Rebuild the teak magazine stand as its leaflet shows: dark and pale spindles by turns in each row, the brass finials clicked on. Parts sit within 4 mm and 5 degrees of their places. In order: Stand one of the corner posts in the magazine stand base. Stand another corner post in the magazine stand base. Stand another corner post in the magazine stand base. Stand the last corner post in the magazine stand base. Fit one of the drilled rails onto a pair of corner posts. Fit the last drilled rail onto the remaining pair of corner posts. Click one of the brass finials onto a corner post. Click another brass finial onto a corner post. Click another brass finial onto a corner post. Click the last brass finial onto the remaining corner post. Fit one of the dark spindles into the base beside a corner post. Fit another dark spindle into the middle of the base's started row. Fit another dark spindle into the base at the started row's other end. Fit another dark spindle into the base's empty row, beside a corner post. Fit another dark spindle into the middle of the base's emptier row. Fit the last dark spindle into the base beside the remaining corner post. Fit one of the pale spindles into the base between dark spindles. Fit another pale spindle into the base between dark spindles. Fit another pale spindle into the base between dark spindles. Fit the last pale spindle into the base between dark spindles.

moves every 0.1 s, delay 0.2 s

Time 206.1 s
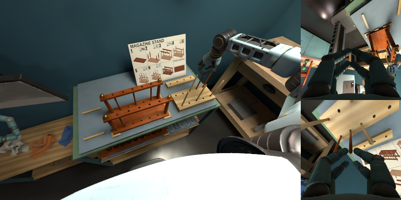C556 R581616385506597523401502515008t519488631i519513631m481512631r481488631e607549302 L388591276560579487522500598000t519508630i519495630m481493631r481506630e376547209 E484557

Rt500499500i500500499m500495500r500505500 Li500504499
Rt500502499i500496498m500499499r500502499
Rt500506498i500491497m500494497r500506497
Rt500509496i500488495m500491495r500509494
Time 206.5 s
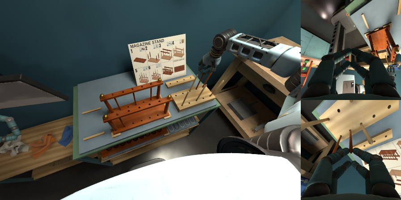C556 R581616385506597522401502515007t519489632i519512632m481508632r481494632e607549302 L388591276560579487522500598000t519508630i519495630m481492630r481506630e376547209 E484557

Rt500508497
R500498499r500508496
R500493499
R500484499
R499468499
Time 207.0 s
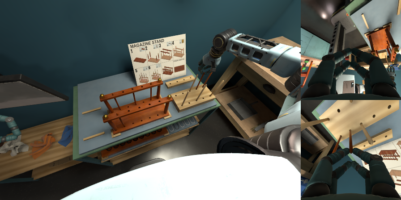C556 R581616385506597522401502515004t519490631i519511631m481507630r481495630e607549302 L388591276560579487522500598000t519508630i519495631m481492630r481506630e376547209 E484557

R499454499
R498441500
R498435500
R498431500
